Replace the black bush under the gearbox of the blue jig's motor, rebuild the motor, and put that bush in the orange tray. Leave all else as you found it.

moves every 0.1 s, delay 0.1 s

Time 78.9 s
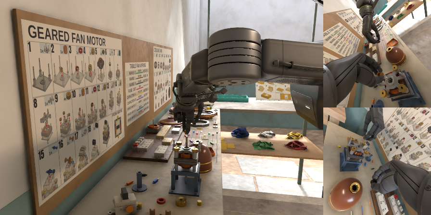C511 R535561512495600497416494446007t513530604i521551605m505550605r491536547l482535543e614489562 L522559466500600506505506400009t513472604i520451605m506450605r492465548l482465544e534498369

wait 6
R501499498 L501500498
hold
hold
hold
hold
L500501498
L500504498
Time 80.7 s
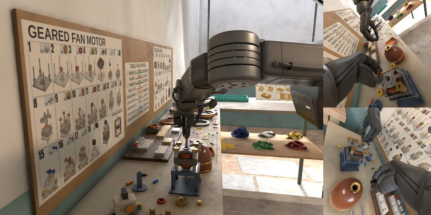C511 R535561512495600497416494446007t513530604i521551605m505550605r491536547l482535543e614488562 L522564466500600507505507400009t513471604i520451605m506450605r492465548l482465544e534499369

L501526499t501494499r500500501
L501519499
L501511499
Ri498495499 L501505499
hold
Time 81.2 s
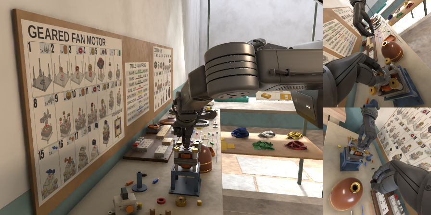C511 R535561512495600497416494446007t513530604i521551605m505550605r491536547l482535543e614488562 L522572466500600507505507400009t513471604i520451605m506450605r492465549l482465544e533505371

hold
Lt500495499i499502500
Lt500498500i500501500m500501500
Lt500501500i500499500m500499500
Lt500502500m500499500
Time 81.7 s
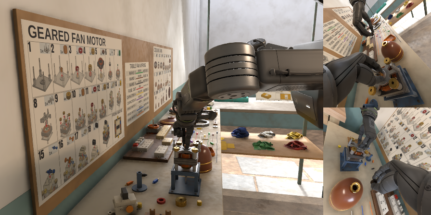C511 R535561512495600497416494446008t513530604i519551605m505550605r491536547l482535543e614488562 L522572466500600507505507400009t513472605i520450606m506450606r492465549l482465544e533505371

Lt500502500i500498500m500498500
Lt500503500i500497500m500497500
Lt500507500i500494500m500494500r500500501l500500501
Lt500514500i500489500m500488500r500501502
Lt500517500i500489500m500489500r500502503l501502503
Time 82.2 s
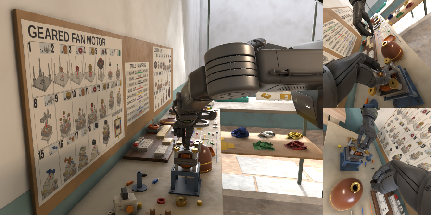C511 R535561512495600497416494446008t513530604i519551605m505550605r491536547l482535543e614488562 L522572466500600507505507400019t513476604i521445605m506444605r492465550l482465545e533505371

Lt500509500r500501503
Lt500502500i499497500r500501503l500500502
Lm499500500l500500502
Lr500500502
hold
L501498499l500500501
L501490499r500500501
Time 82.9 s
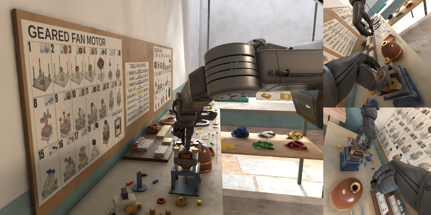C511 R535561512495600497416494446008t513530604i519551605m505550605r491536547l482535543e614488562 L522572466500600507505507400038t513486605i520436605m505435606r492467555l482467549e533505371

L501481499
L501468498
L500461497e502480496
L495463490499501500500
L486473481499503500500
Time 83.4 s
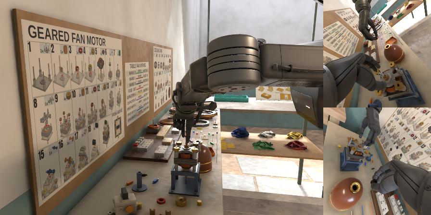C511 R535561512495600497416494446008t513530604i519551605m505550605r491536547l482535543e614488562 L522563466500600507505507400038t513486605i520436605m505436606r492467556l482467550e534501369

L475493468499505500500
L466513458499507500500
Rt500507498 L462532454499509500500
L463545454498511500500
L467555459498512501500e503540496
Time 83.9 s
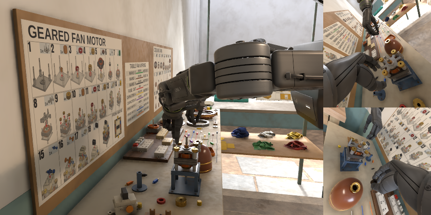C511 R535561512495600497416494446008t513530604i519551605m505550605r491536547l482535543e614488562 L511564453500600505497505400038t513486605i520436605m505436606r492467556l482467550e536504361

L472562465498512501500e503540503
L478567472498511501500e502542511
L484568479498509501500e502541516
L490561486498507501500e502536518
L495549491499505501500e502528516
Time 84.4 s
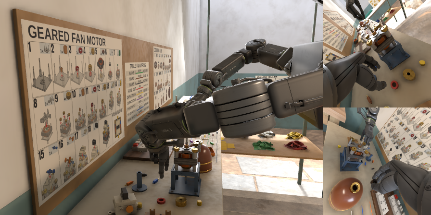C511 R535561512495600497416494446008t512530604i519551605m505550605r491536547l482535543e614489562 L500588441501600503482503402038t513486605i520436605m505436606r492467556l482467550e537520362

R501499499 L499530496
L501515498
L501505499
hold
hold
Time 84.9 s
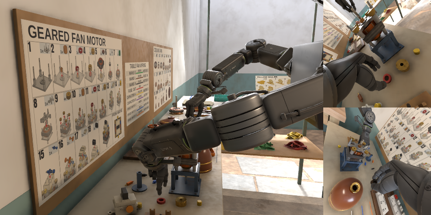C511 R535561512495600497416494446008t512530604i519551605m505550605r491536547l482535543e614489562 L500599440501600502479502402038t513486605i520436605m505436606r492467556l482467550e538527365

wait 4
L500505500
L500512500
L500521501
L500526500
L501525500
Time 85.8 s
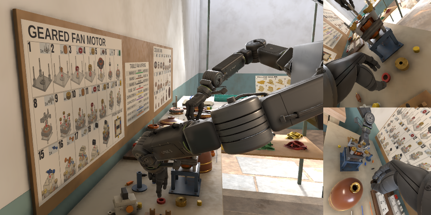C511 R535561512495600497416494446008t512530604i519551605m505550605r491536547l482535543e614489562 L499602440500600502479502402038t513486605i520436605m505436606r492467556l482467550e538529367

L501520500
L501512500
hold
L501502499
hold
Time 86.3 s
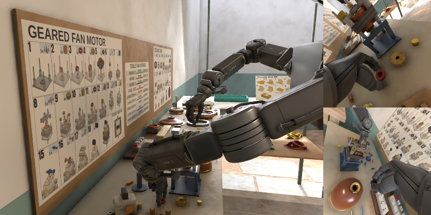C511 R535561512495600497416494446008t512530604i519551605m505550605r491536547l482535543e614489562 L499609440500600502479502402038t513486605i520436605m505436606r492467556l482467550e539534370

Lt499499500
hold
Lt499497500i500503500m500503500
Lt499492500i500509500m500509500
Lt500495500i500504500m500504500
Lt500492499i500502499m500502499r500499499l500500499
